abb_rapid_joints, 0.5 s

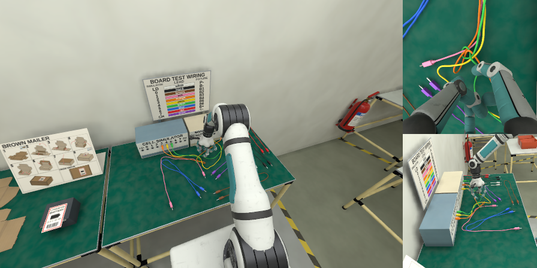R joints 11 55 79 13 54 49, 664 -72 922, -7 20 -98, 35 -91 -21, 39, tips 0 28 100, 18 -5 147, 16 22 109, -16 22 108, -18 -5 146. Torso joints 780. Base. Camera 22 159 1731, 69 -24 -68, -32 -95 0
MoveAbsJ [11.2,54.7,78.6,13.2,53.7,49.1], vmax, fine, tool0;
g_MoveTo 39.2;
Set_thumb [0.0,28.0,99.9];
Set_index [17.6,-5.3,146.7];
Set_middle [16.1,22.2,108.6];
Set_ring [-16.1,22.1,108.2];
Set_little [-17.6,-5.4,146.5];
Set_torso [779.6];
Set_base [0.0,0.0,0.0];

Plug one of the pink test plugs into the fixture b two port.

MoveAbsJ [4.6,58.7,72.9,1.2,72.3,10.1], vmax, fine, tool0;
g_MoveTo 39.4;
Set_thumb [0.0,28.5,99.8];
Set_index [17.5,-5.3,146.7];
Set_middle [15.7,22.2,109.0];
Set_ring [-15.6,22.2,107.8];
Set_little [-17.5,-5.4,146.5];
